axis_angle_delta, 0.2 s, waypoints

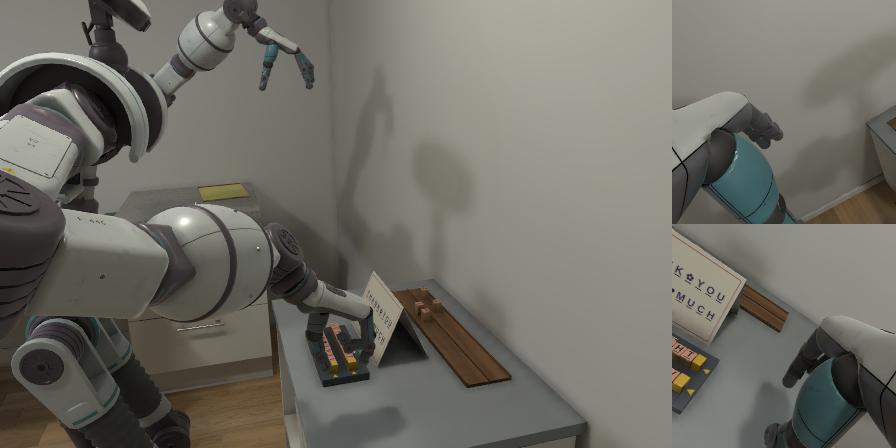R 451 -338 125, 3 0 -100, 100 0 3, 30, tips 21 23 153, 22 93 154, 9 55 93. L 480 462 584, 0 0 -100, -100 0 0, 119, tips 21 14 152, 30 -130 154, 6 -130 154. Base. Camera 278 -1092 619, 20 93 -30, 97 -22 -3

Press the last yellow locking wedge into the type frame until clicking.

done
